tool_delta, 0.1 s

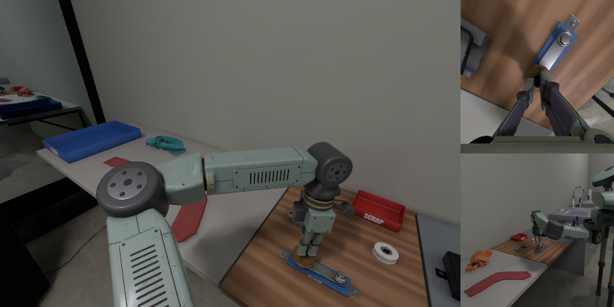R 194 453 358, 0 100 0, -3 0 -100, 10. Base. Camera 523, 0 46 89, 100 0 0

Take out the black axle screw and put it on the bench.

R500500500500500489490 B500500500
